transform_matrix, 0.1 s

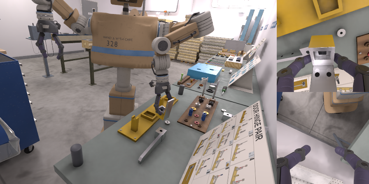R 356 -291 1147, 0 0 -100, 12 99 0, 50, tips 0 -34 146, 0 33 147. L 400 254 936, 14 18 -97, -68 73 4, 37, tips 0 27 146, 0 -27 147. Base. Camera 1019 132 1311, -91 -1 -42, -5 100 8
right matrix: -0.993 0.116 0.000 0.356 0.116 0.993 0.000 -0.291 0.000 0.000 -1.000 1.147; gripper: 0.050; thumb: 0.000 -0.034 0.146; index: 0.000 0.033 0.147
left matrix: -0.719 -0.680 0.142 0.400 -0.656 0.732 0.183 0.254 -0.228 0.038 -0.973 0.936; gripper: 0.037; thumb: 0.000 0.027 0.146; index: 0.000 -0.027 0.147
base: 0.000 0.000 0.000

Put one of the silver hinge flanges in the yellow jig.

right matrix: -0.993 0.117 0.000 0.356 0.117 0.993 0.000 -0.292 0.000 0.000 -1.000 1.147
left matrix: -0.719 -0.680 0.142 0.400 -0.656 0.732 0.183 0.253 -0.228 0.038 -0.973 0.939; gripper: 0.023; thumb: 0.000 0.002 0.136; index: 0.000 0.008 0.132
base: -0.031 0.037 -0.035
